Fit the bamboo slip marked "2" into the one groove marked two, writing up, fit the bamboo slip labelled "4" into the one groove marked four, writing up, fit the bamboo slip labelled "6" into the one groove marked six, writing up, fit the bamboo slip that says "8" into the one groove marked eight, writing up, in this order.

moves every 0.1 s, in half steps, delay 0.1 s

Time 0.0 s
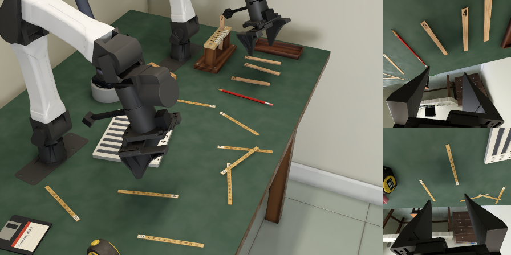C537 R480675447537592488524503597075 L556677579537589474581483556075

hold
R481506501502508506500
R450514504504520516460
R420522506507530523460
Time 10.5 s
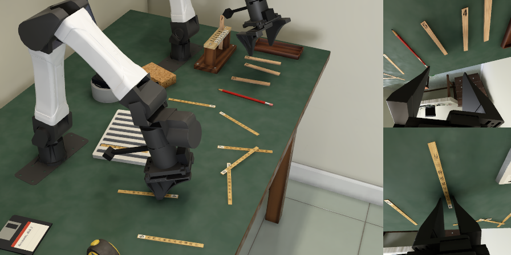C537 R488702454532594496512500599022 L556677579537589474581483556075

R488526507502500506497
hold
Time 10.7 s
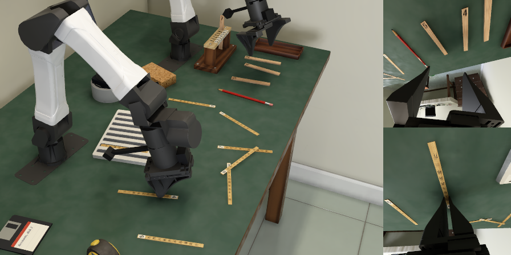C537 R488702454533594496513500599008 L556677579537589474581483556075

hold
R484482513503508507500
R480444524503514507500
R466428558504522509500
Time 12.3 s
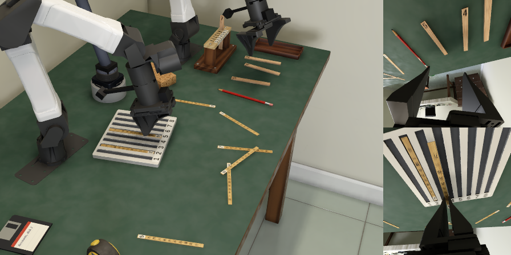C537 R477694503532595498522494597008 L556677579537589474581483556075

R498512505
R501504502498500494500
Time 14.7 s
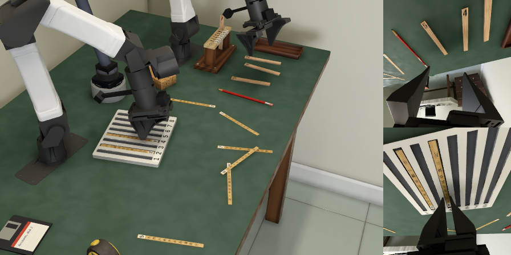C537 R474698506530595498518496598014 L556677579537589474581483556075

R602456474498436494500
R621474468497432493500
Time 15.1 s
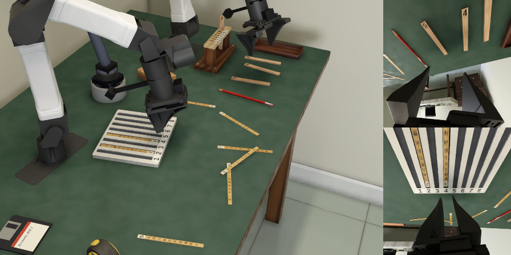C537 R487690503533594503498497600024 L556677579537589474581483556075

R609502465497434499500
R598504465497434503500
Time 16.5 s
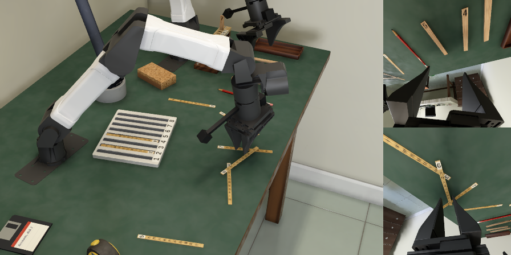C537 R536695487526594521430503571024 L556677579537589474581483556075

hold
R519508499503498497500
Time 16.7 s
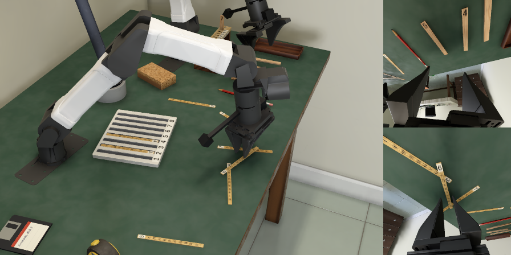C537 R536697487524595521429502571024 L556677579537589474581483556075

hold
R516508497
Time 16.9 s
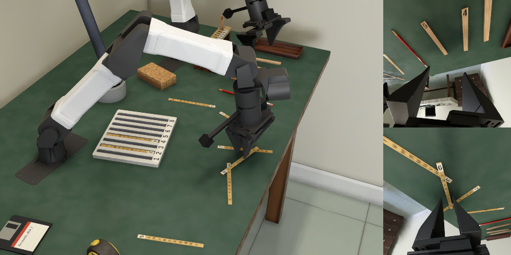C537 R536697487524595521429502571024 L556677579537589474581483556075

R513512501
R513518514501500502500
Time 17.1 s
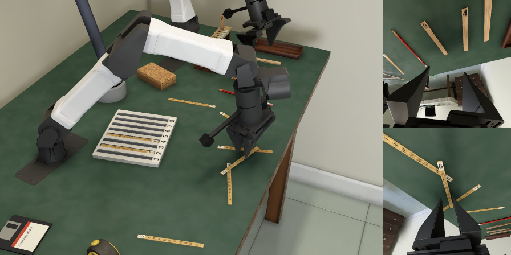C537 R537697487525594521429503571024 L556677579537589474581483556075

R514524529498502505500
R521528539
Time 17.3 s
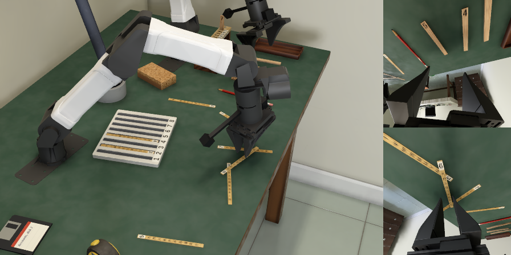C537 R537697487525594521429503571024 L556677579537589474581483556075

R523534540
R513544536
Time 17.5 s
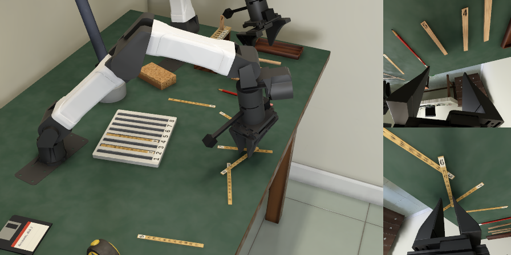C537 R539697488526594521429503571024 L556677579537589474581483556075

R504554524499502507500
R495556509499502509500
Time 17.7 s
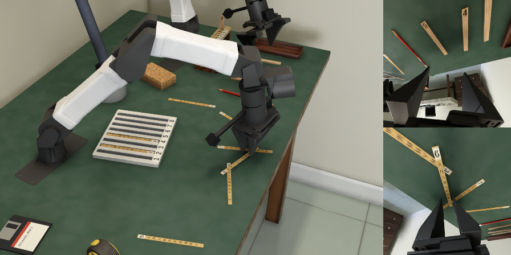C537 R540700492525595521429503570024 L556677579537589474581483556075

R492556501
R491552499497502508500
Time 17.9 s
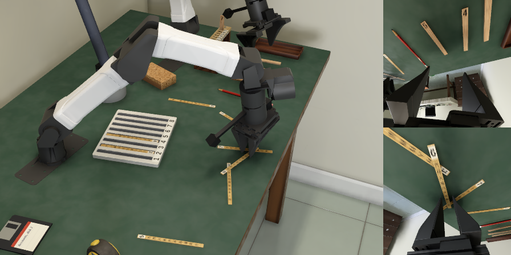C537 R541701493524595521429502570024 L556677579537589474581483556075

hold
R489542500497502508484
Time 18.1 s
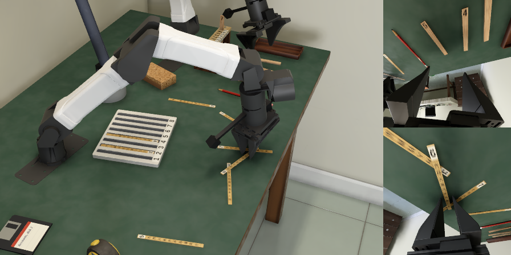C537 R541702493524595522429502570024 L556677579537589474581483556075

hold
hold
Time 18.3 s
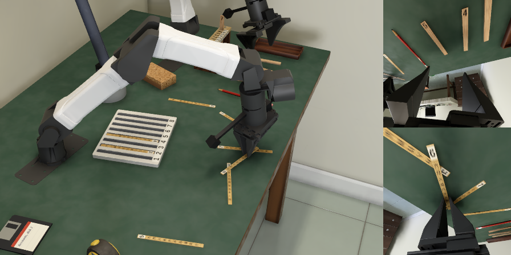C537 R541702493524595522429502570011 L556677579537589474581483556075

hold
hold
R488542498497502508497
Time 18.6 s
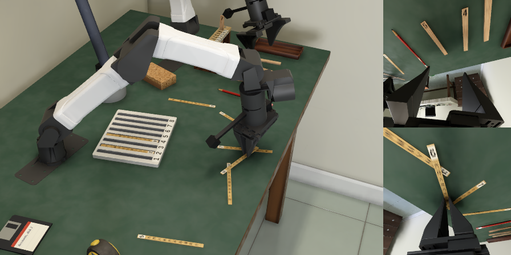C537 R541702493524595521429502570008 L556677579537589474581483556075

hold
hold
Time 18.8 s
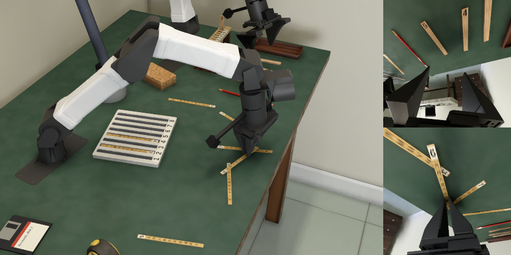C537 R541702493524595521429502570008 L556677579537589474581483556075

R490494502499510503500
R488450507499520498500
R474430515502534495500
R453416528505546491500
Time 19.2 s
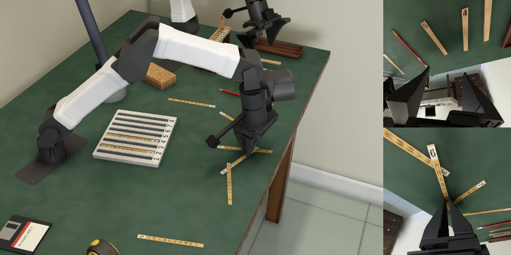C537 R541702493524595521429502571008 L556677579537589474581483556075

R428414541506556489500
R415420551508564484500
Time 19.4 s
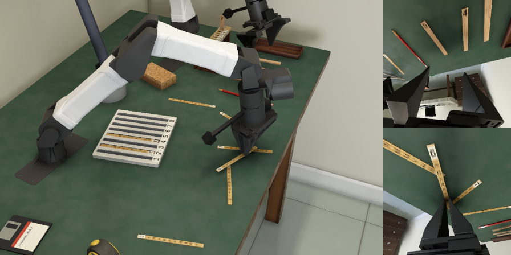C537 R538700493524595520435501576008 L556677579537589474581483556075

R406442555509568485500
R397468554509572490500
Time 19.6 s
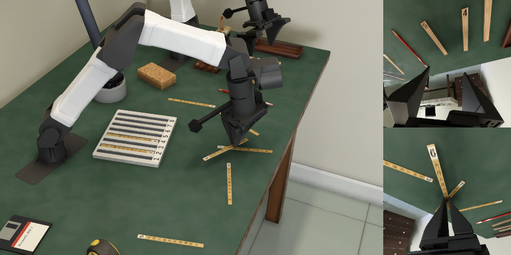C537 R531694496527595518444501583008 L556677579537589474581483556075

R390488548508574494500
R389496545507574497500
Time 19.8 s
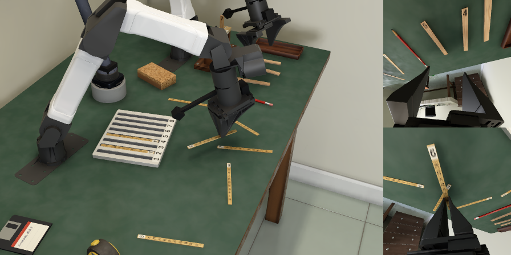C537 R522691500531594516456500590008 L556677579537589474581483556075

R388496543507574497500
R390492542507574495500
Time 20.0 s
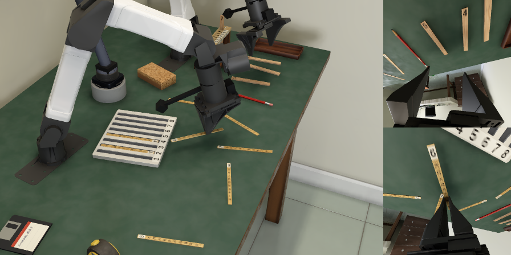C537 R513692504531594512469498595008 L556677579537589474581483556075

R387492541505572496500
R381494537504572498500
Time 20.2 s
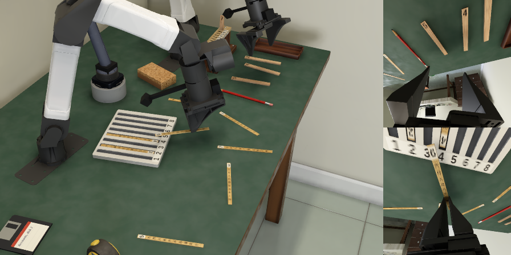C537 R506692506530595510479497598008 L556677579537589474581483556075

R383500536504570498500
R389504536506566498500
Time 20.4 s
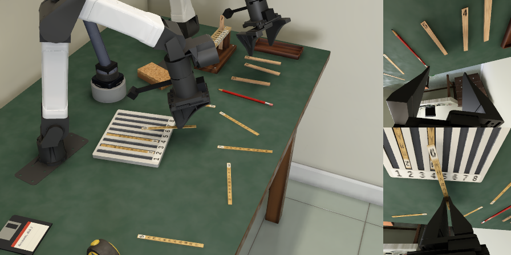C537 R495692510531595505496496600008 L556677579537589474581483556075

R407512537507556495500
R426520536506542493500
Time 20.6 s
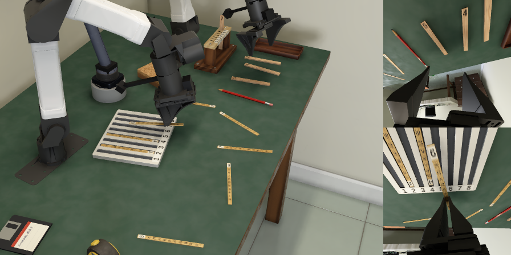C537 R487692513531595502508495600008 L556677579537589474581483556075

R449526528503528492500
R468530518501514493500
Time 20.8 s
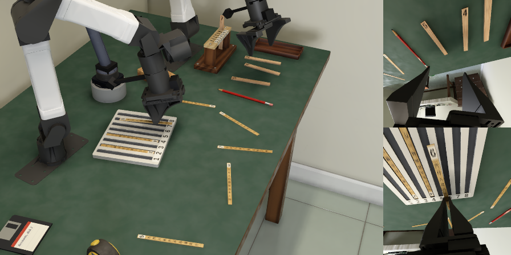C537 R480693516531595501517493598008 L556677579537589474581483556075

R484522509501508493500
R495512504500504494500
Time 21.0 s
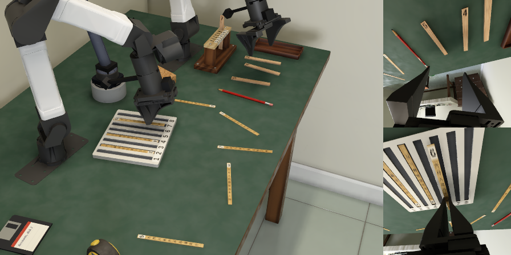C537 R476696518531595499521494598008 L556677579537589474581483556075

hold
R505496502
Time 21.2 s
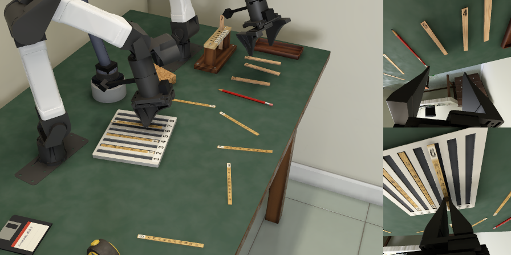C537 R475697518530595499522494597008 L556677579537589474581483556075

hold
hold
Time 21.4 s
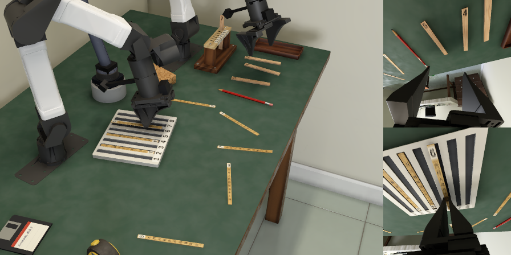C537 R475697518531595499522494597008 L556677579537589474581483556075

R509502505501500497500
R512508508
R513510510502500499500
R512512508
